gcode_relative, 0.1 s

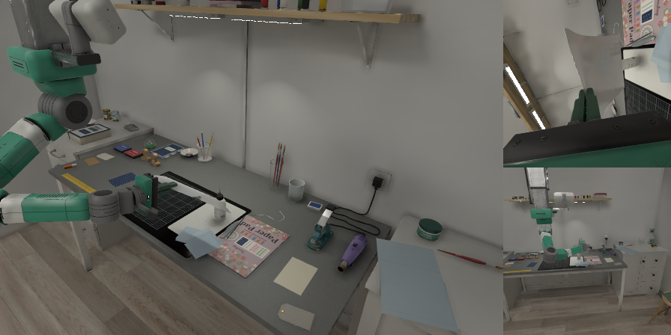R 351 124 295, -1 98 -18, 0 -18 -98, 2. Base. Camera 1066 -386 811, -54 70 -46, 78 63 3

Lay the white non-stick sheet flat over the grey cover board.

G91 G1 X0.0 Y0.0 Z0.0 A0.0 B0.0 C0.0 S0.0
M100 (base) 31.2 0.9 0.0
